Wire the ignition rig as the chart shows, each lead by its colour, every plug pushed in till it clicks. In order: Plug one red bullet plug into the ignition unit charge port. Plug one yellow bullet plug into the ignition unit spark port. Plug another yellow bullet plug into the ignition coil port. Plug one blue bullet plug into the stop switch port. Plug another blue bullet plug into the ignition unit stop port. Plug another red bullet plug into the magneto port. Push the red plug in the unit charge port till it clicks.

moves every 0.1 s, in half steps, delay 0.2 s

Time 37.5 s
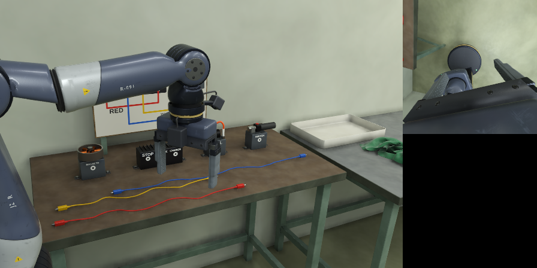C522 R495601422500600499588500452110e419544386

hold
B501498502
B504494505
B508489511
B511483517
B515478522
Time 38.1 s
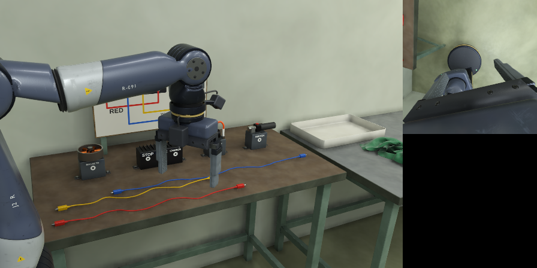C522 R496601423500600499588500453110e420544386

B519473527
B523468532
B526462537
B529458541
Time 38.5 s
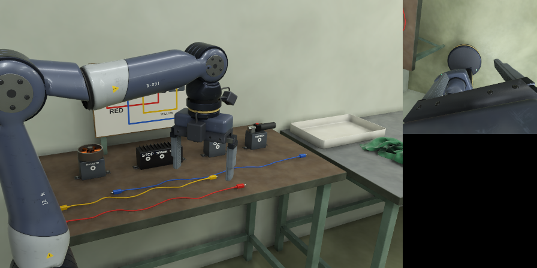C522 R505601431500600499592500460110e430544388

B533455545
B535453548
B537449552
B539446554
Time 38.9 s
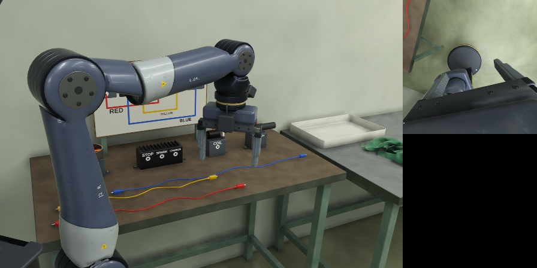C522 R519601445500600499596500472110e450544393

B541443557
B541444557
B543442559
B542443557
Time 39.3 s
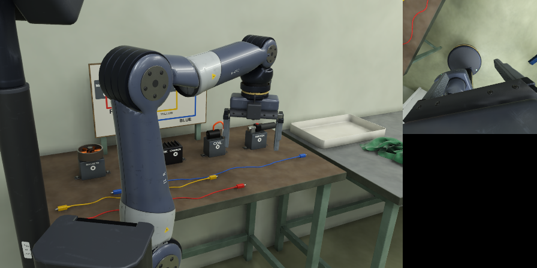C522 R535601467500600499599500489110e474544404

B542442558
B542443558
B541444557
B541445556
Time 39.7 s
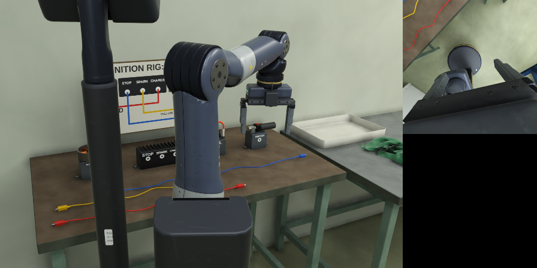C522 R548601493500600499600500506110e499544420

B539447553
B536450550
B533453547
B531456544
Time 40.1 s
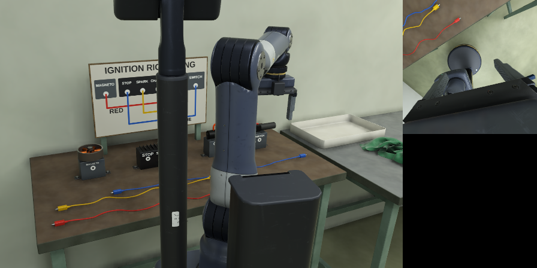C522 R555601519500600499597500523110e519544439

B528462538
B525465535
B521470530
B517475525
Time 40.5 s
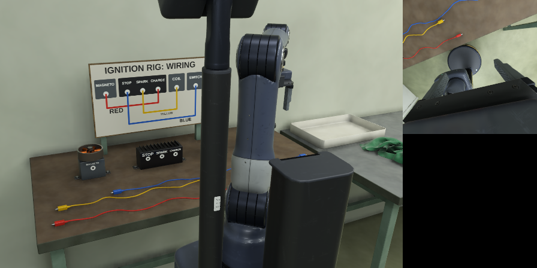C522 R557601540501600499594500535110e533544457

B514479521
B510485515
B506491509
hold
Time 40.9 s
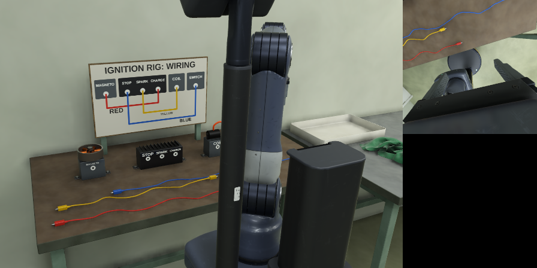C522 R558601551501600499591500542110e540544468

hold
hold
R496518499502506501460
R492538500502512501460
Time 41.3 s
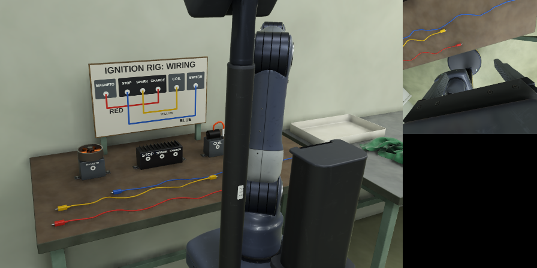C522 R557601553501600499590500543110e541544470

R490544499504522501460
R490544499505530504460
R488544499508534502460
R488544499508536502460
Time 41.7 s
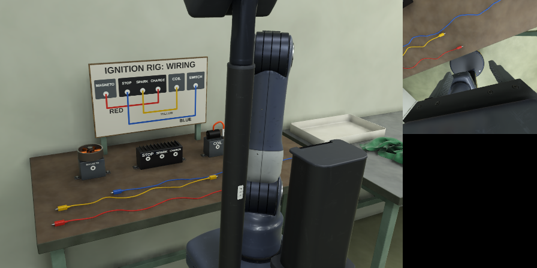C522 R555609553500600502595500531083e541544469

R488544499508534502460
R489544501508534500467
R489546501508536500500
R490544499508536500500
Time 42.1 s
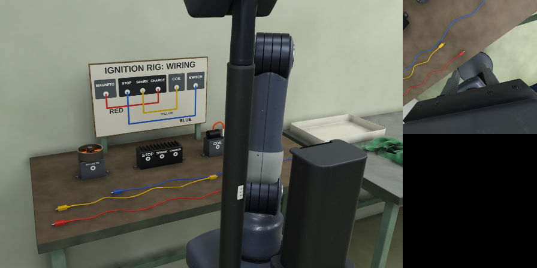C522 R553619552500600508600500505047e541544466

R488544499509534498500
R488544499509534498500
R489544501507536498500
R489544501507534498500
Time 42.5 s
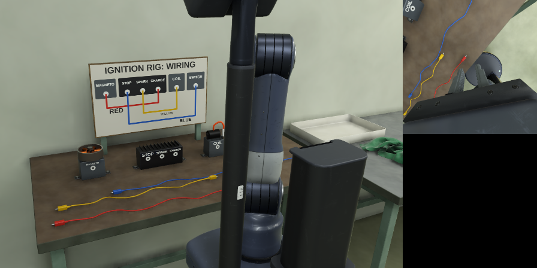C522 R550629552504599514598499478028e541544464

R487546500507534498500
R488546499507536498500
R489546501507536498500
R489542501507534496500
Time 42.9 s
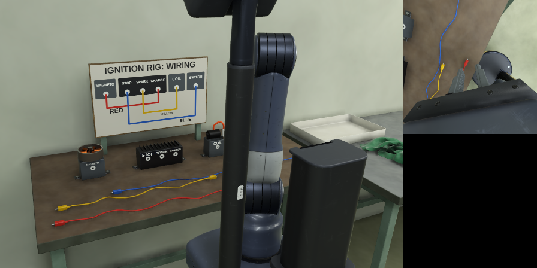C522 R547639552510598517588499453028e541544466

R489542501506534495500
R489540501506532495500
R489540501506530495500
R487540500506530495500
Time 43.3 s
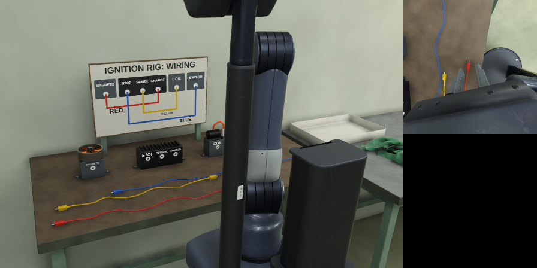C522 R545649553518597518573500432028e541544472

R488538499503530497500
R490536499503530497500
R489534501504528495500
R487536500504526495500
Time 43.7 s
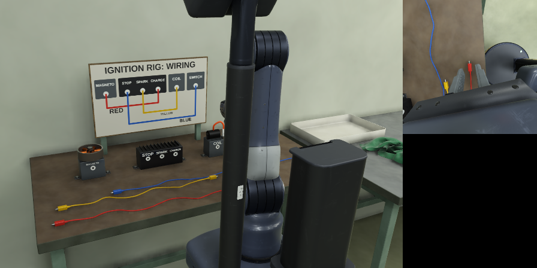C522 R542657552525595517555500417028e540544480

R487536500501520496500
R490532499501512498500
R494518500
R498506499
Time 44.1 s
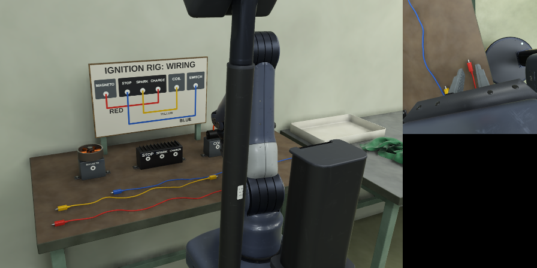C522 R540665553531594513540500409028e536546490

hold
hold
R499516502
R499532504
R499538502
